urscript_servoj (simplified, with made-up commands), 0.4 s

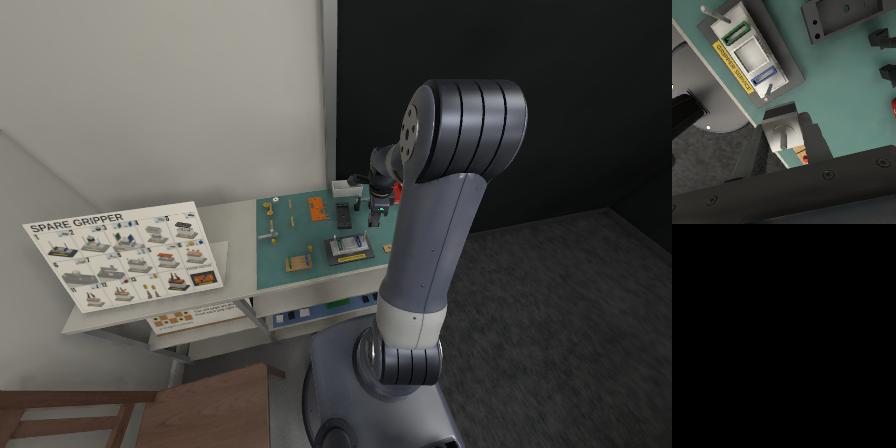R joints 14 28 98 0 55 -89, 445 -86 163, -1 -1 -100, 97 -26 0, 35. Torso joints 514. Base. Head -13 52. Camera 14 151 732, 60 -15 -79, -23 -97 1
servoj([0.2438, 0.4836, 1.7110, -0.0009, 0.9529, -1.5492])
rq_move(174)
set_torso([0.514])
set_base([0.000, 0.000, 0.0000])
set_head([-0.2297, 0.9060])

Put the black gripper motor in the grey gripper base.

servoj([0.0731, 0.4585, 1.7842, 0.0126, 0.9046, -1.5934])
rq_move(254)
set_base([0.000, 0.000, -0.0002])
